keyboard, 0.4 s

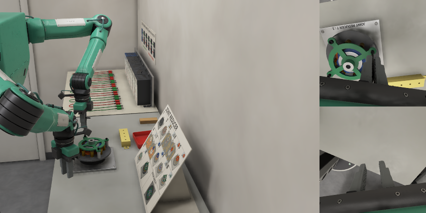R -334 722 1157, -1 100 0, 74 1 -67, 26. L -340 692 1515, -1 100 0, 13 0 99, 5. Base. Camera 843, 0 37 93, 100 -1 0

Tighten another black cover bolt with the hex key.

L> d1 r1 w2 e49 x4
